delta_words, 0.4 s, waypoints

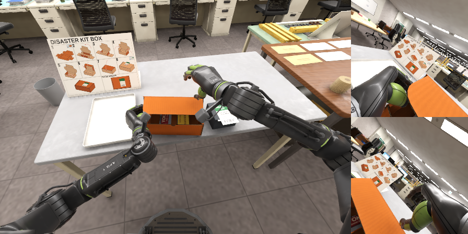R 59 335 420, -23 78 58, -44 -62 65, 58, tips 15 10 124, 21 84 126, 4 83 126, -13 84 122, -28 86 109. L -132 457 431, 31 32 90, 93 8 -35, 0, tips 15 -35 124, 23 -50 125, 5 -49 125, -13 -60 120, -27 -49 109. Base. Head 0 50. Camera 1362, 0 77 64, 100 0 0

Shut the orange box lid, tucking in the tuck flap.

R left 80 down 14 near 19 tipnear 4 cw 2 tipleft 5 close 1t500500500i500500499l500500500 L left 1 up 1 tipaway 0t496487496i497511495m499500500r500500500l500500500 B500500500 E501500
